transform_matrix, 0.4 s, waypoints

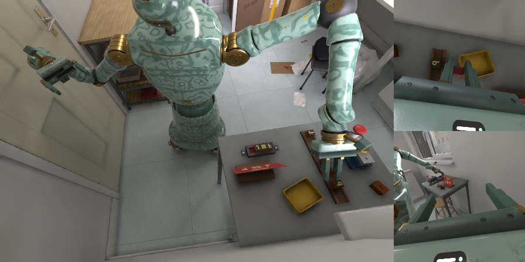R 358 -343 299, 49 87 -7, 87 -49 6, 110. L 571 563 107, 72 11 -69, 16 -99 1, 23. Base. Camera 784 204 732, -49 -14 -86, -11 99 -9
right matrix: -0.018 0.871 0.492 0.358 0.091 -0.488 0.868 -0.343 0.996 0.061 -0.070 0.299; gripper: 0.110
left matrix: 0.676 0.160 0.719 0.571 0.116 -0.987 0.111 0.563 0.727 0.009 -0.686 0.107; gripper: 0.023
base: 0.000 0.000 0.000

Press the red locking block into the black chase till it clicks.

right matrix: -0.018 0.870 0.492 0.358 0.091 -0.489 0.868 -0.344 0.996 0.061 -0.070 0.299
left matrix: 0.644 -0.354 0.678 0.501 -0.229 -0.935 -0.271 0.475 0.730 0.019 -0.683 0.108; gripper: 0.013
base: 0.000 0.000 -0.001
